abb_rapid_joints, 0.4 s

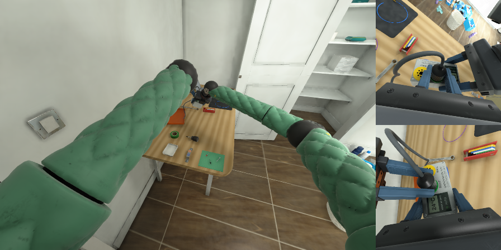R joints 75 19 -76 72 -114 56 -130, 1031 69 166, 47 41 -78, 16 -91 -38, 65. L joints 100 -18 132 44 90 89 82, 1061 76 198, -7 -63 -77, -96 -17 23, 31. Torso joints 737. Camera 156 11 658, 77 11 -62, 14 -99 0
T_ROB_R: MoveAbsJ [75.2,18.8,-75.7,72.5,-114.2,56.1,-130.2], vmax, fine, tool0;
T_ROB_R: g_MoveTo 64.9;
T_ROB_L: MoveAbsJ [100.2,-18.0,132.0,43.9,90.1,89.4,81.9], vmax, fine, tool0;
T_ROB_L: g_MoveTo 30.6;
Set_torso [737.3];

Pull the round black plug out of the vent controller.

T_ROB_R: MoveAbsJ [75.2,18.8,-75.8,72.5,-114.2,56.1,-130.4], vmax, fine, tool0;
T_ROB_R: g_MoveTo 54.8;
T_ROB_L: MoveAbsJ [100.8,-18.1,132.0,43.5,90.4,89.4,82.3], vmax, fine, tool0;
T_ROB_L: g_MoveTo 0.0;
